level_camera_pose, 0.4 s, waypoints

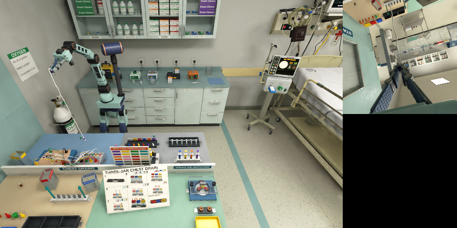R -784 417 1074, -4 31 -95, 100 1 -4, 9. Base. Camera 2056, 0 59 81, 100 0 0
R304604518496531405600501496009 B500500500

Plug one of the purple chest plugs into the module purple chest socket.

R304604519496531405600501496000 B512490526
